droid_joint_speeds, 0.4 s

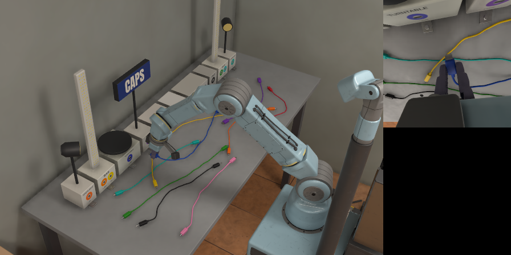R joints -18 41 -13 94 5 37 -15, 650 96 72, 25 2 -97, 7 -100 0, 16. Torso joints 465. Base. Camera -151 1123 1286, 40 -66 -64, -85 -53 1

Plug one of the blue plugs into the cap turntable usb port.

[-0.20, 0.32, -0.15, -0.48, 0.02, 0.24, 0.21, 1.00, 0.000, 0.000, 0.000, 0.000]
